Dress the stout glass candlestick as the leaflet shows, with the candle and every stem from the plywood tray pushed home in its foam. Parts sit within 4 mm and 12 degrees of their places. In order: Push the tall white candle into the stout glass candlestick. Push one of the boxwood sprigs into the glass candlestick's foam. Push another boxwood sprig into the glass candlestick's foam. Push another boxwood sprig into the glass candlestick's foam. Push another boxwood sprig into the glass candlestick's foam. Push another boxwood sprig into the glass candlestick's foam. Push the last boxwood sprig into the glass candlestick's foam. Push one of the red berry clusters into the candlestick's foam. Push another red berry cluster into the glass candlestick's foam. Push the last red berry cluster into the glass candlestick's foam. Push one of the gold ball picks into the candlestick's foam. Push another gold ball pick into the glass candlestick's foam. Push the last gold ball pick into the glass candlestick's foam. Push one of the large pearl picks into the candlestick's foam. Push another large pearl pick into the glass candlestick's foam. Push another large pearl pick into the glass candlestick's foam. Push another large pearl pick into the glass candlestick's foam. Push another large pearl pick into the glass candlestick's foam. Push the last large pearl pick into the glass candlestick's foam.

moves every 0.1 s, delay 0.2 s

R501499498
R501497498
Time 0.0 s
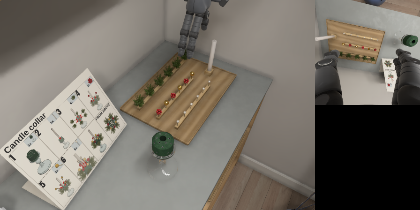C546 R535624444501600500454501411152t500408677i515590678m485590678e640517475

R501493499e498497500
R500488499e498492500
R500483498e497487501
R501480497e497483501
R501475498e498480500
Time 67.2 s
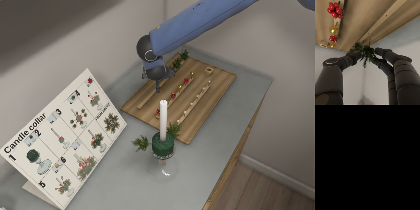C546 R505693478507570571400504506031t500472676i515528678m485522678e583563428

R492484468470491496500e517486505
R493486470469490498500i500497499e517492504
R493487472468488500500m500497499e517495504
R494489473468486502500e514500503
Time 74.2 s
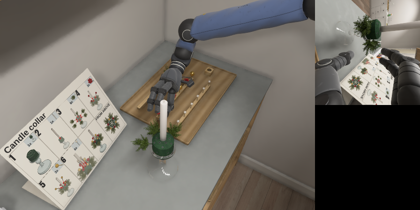C546 R504680409462542418465411470072t500452677i515547678m485546678e624583429

R502499535520513481500
R501501533522515481500
R501502531523516482500e499484503
R501503529523517483500e494487503
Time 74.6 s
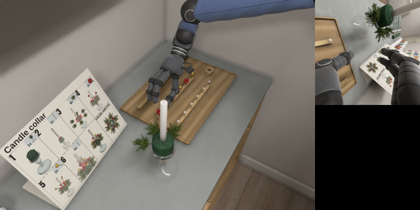C546 R506681426465570438438433459072t500452677i515547678m485546678e628575430

R501503529524518484500e491490502
R501505528525519485500e488494501
R501505527526519486500e481497501
R502506526526519488500e476499501
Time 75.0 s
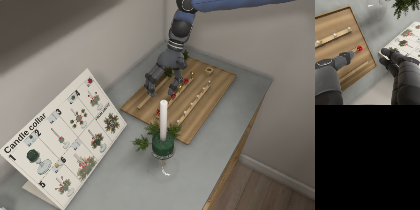C546 R507683441475593472415465461072t500452677i515547678m485546678e628569431

R502507526527519490500
R502507527528519492500
R502509528528518493500
R503510529529517494500
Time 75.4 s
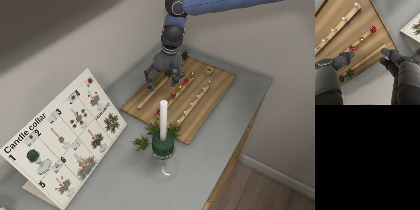C546 R509687454490599512402493480072t500452677i515547678m485546678e620568432

R504511530529516495500
R504513531529515497500
R505515533529513498500e455523488
R507516532526511499500e460523487
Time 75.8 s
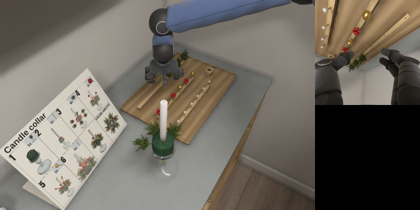C546 R511691469507586550400505505072t500452677i515547678m485546678e605573430

R507516531522508500500e467523487
R507515524516505500500
R505511516510503500500
R503505508505501500500
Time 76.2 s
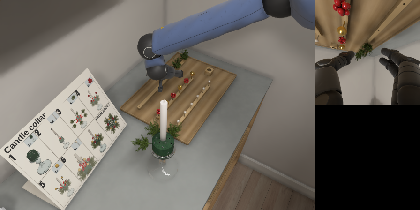C546 R514697485519563575403502523072t500452677i515547678m485546678e590581426

hold
hold
hold
R501502502
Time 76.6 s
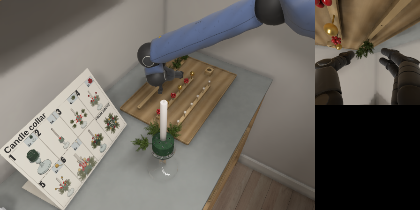C546 R515700490521556580403500525072t500452677i515547678m485546678e587584425

R502505507
R504509513
R505511517501500500500
R505511517
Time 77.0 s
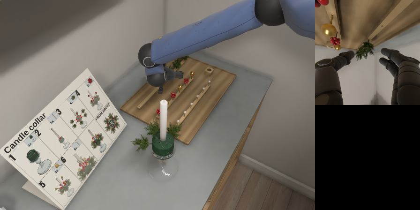C546 R515701492521556580403500525072t500452677i515547678m485546678e587585424

R503509514500500501500
R502505508
R502501503
hold
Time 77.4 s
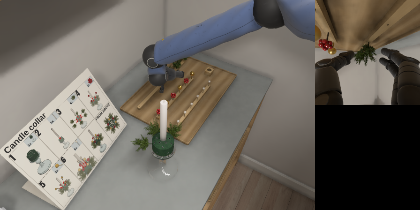C546 R517707499522555580403500526072t500452677i515547678m485546678e586587424

hold
hold
hold
hold
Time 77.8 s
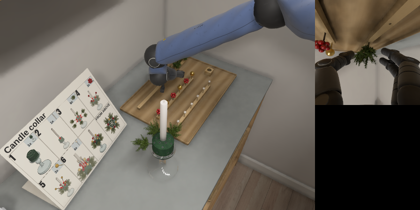C546 R518708501521556580403500525072t500452677i515547678m485546678e587587424

hold
R500497499
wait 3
Rt500505500i500495500m500495500
hold
Rt500505500m500495500
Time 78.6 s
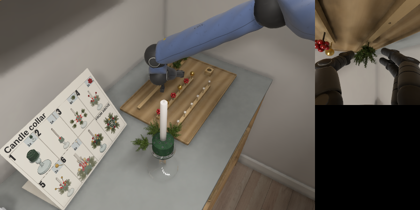C546 R518707501521556580403500525072t500452677i515547678m485546678e587586424

Rt500505500i500495500m500495500
Rt500505500i500495500m500495500
Rt500505500m500495500
Rt500505500i500495500m500495500
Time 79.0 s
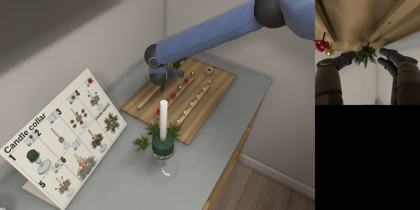C546 R518707501521556580403500525060t500458677i515541678m485541678e587586424

Rt500505500i500495500m500495500
Rt500505500m500495500
Rt500505500i500495500m500495500
Rt500505500i500495500m500495500
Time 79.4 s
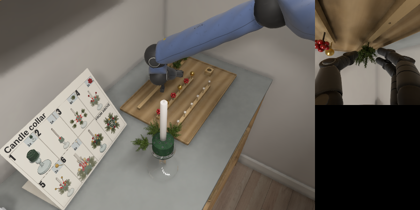C546 R518707501521556580403500525048t500465677i515535678m485534678e587586424

Rt500505500m500495500
Rt500505500i500496500m500495500
Rt500505500i500496500m500495500
Rt500500499i500496500m500495500
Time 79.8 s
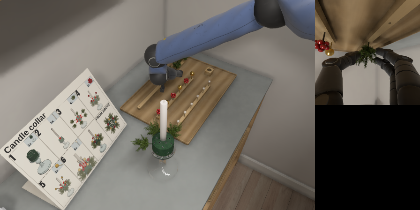C546 R518707501521556580403500525038t500470677i515531678m485529678e587586424

Rt500499500i500499500m500500499
Rt500504499i500499500m500498499
Rt500508498i500498499m500497499
Rt500507498
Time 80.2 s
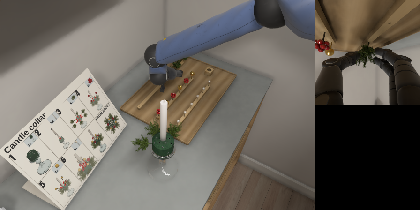C546 R517707501521556580403500525036t500470677i515528678m485527678e587586424

hold
Rt500505499i500497499m500496499
Rt500505499i500496499m500495499
Rt500506499
R500497498
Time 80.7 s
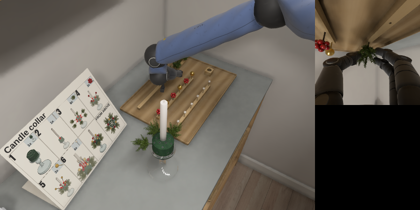C546 R518707501521556580403500525033t500472676i515529678m485527678e587586424

R500495498
R501491498
R501487498
R500483499e499492502
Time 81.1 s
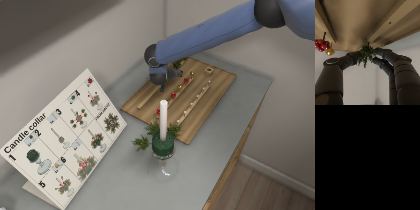C546 R518707501521556580403500525033t500472677i515528678m485526678e587586424

R500480499
R500481498
R501486498t500503499m500497499
R501490499
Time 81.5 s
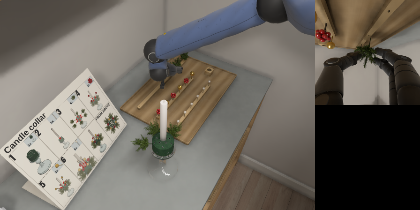C546 R517701501521556580403500525032t500473676i515528678m485526678e589583426

hold
hold
hold
R500488494499499499500
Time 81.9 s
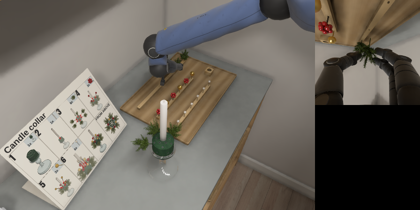C546 R518697501521556580403500525032t500473676i515528678m485526678e590581426

R498477488498497497500
R496467479496494495500e507482506
R494461470494492494500t500505499m500496499e509478507
R492457463492489492500i500496499e509477506
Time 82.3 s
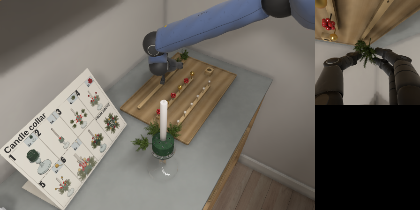C546 R517693499520557580403502523032t500473676i515528678m485526678e592579427

R491459460491488490500i500495499m500495499e506479505
R491465462491488490500e501480503
R492471466492489490500e496475503
R491474467492488490500e490464502
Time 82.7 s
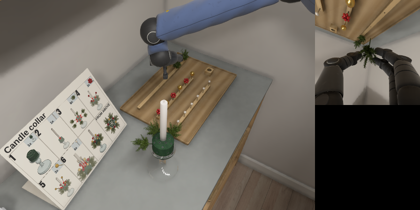C546 R514677485514564576401514506031t500473677i515528678m485526678e597569430

R490473462491486488500e488459502
R490471457490483487500e488456499
R490472455489482486500e488461499
R490473455489481485500e487463497
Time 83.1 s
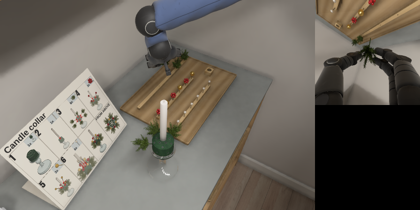C546 R509666470509571570405528485031t500473677i515528678m485525678e595554431

R489476455489480485500e483458494
R488479455490480485500e477450490
R489481454490479485500e475451487
R488480454490479485500e478463488
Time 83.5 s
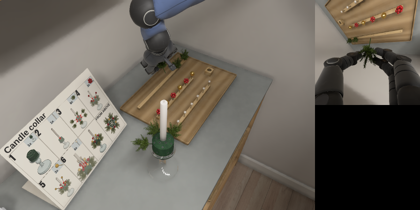C546 R505656452506579561421541454031t500473677i515528678m485525678e589536430

R489483454490478484500e477468487
R489486455490478484500e474470485
R488488454491478485500e474479486
R489490453491478484500e475489488
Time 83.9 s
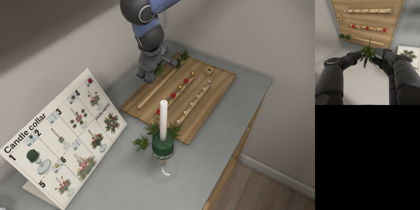C546 R500649433506586551450547427031t500473677i515528678m485525678e579518425

R488491453491478484500e470487484
R488494453491478484500e464477477
R488496452491478485500e461482475
R487497451492478485500e462492477
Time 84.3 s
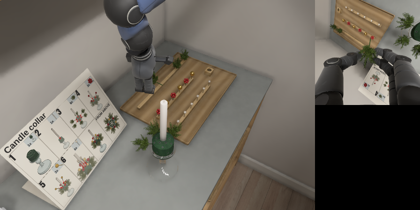C546 R495645414510590542487543411031t500473677i515528678m485525678e567509418

R488500451492478484500e461499477
R488504452492479484500
R488506452492480485500
R488509451492480485500
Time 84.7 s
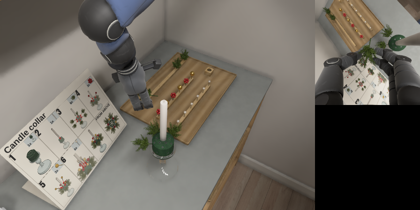C546 R489645394518592536525531408031t500473677i515528678m485525678e550503407

R489512450493480485500e455512468
R489515450493481485500e454515465
R489519450493482485500t500504499i500497499m500497499e454520463
R491523452493483486500e456524462
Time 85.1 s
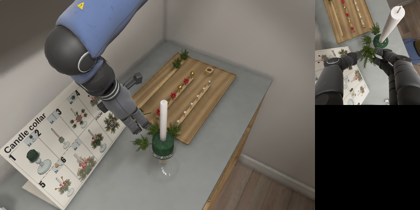C546 R484649374528590532557511418031t500473677i515528678m485525678e531506395

R492529453493485487500e457530460
R494534456494486487500t500503499e459529457
R498539462494487488500e459519447
R502540470495489490500e466518452
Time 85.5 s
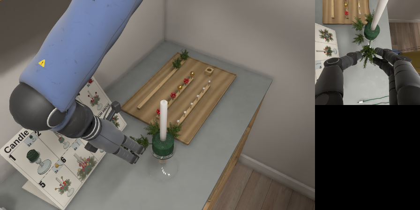C546 R479659354539586531576489435031t500473677i515528678m485526678e511515379

R506535483496492493500t500504499e479524472
R512531497497494495500t500505499i500496499m500496499
R517524512497495496500
R520517520498496496500
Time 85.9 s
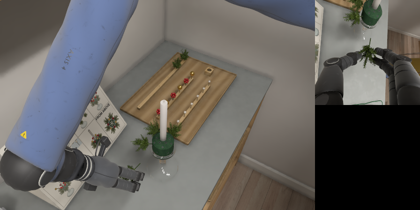C546 R480676341548582532582472450032t500473677i515528678m485525678e497525360

R517508520t500504499i500497499
R513502515500499500500t500503499m500497499
R507498507
R502498501
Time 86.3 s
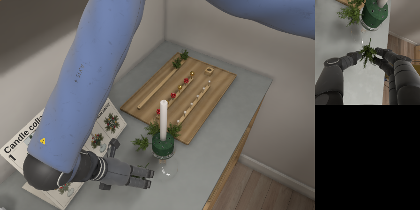C546 R487684348550580532583466455031t500473677i515528678m485525678e498531364

hold
hold
hold
hold
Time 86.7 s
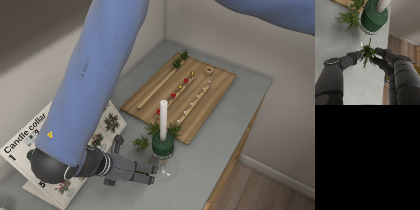C546 R489684351550580533583466456032t500473677i515528678m485525678e499530366

R501499499
hold
R500499499
hold
